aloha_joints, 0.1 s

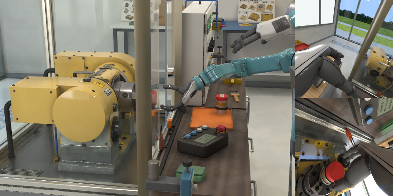R joints 77 45 -72 110 -153 53 106, 656 -176 203, 99 -14 -1, 8 66 -74, 80, tips 15 -1 125, 21 95 126, 4 94 126. L joints 114 81 -37 117 97 -94 95, 401 333 519, 44 -67 -60, -82 -57 4, 96, tips 15 12 123, 21 -106 124, 4 -106 125. Torso joints 256. Base. Camera 628 1638 750, 5 -96 -29, -100 -5 -1
[1.982, 1.407, -0.642, 2.039, 1.692, -1.641, 1.654, 1.00, 0.015, 0.012, 0.123, 0.021, -0.106, 0.124, 0.004, -0.106, 0.125, 1.338, 0.791, -1.257, 1.913, -2.676, 0.923, 1.843, 0.83, 0.015, -0.001, 0.125, 0.021, 0.095, 0.126, 0.004, 0.094, 0.126, 0.256, 0.000, 0.000, 0.000]

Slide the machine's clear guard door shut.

[1.983, 1.405, -0.642, 2.038, 1.691, -1.643, 1.655, 1.00, 0.015, 0.012, 0.123, 0.021, -0.106, 0.124, 0.004, -0.106, 0.125, 1.350, 0.874, -1.223, 2.034, -2.582, 0.974, 1.940, 0.82, 0.015, 0.000, 0.125, 0.021, 0.094, 0.126, 0.004, 0.094, 0.126, 0.255, 0.000, 0.000, 0.000]
